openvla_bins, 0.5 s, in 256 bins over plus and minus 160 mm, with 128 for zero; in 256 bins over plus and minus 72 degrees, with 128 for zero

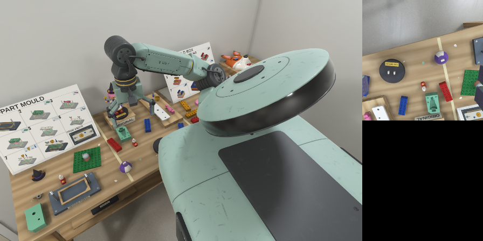R -165 -7 732, 0 74 67, -93 25 -27, 120. Base. Camera 840, -1 -74 -67

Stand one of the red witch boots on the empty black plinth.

99 117 208 128 161 158 140 128 128 128
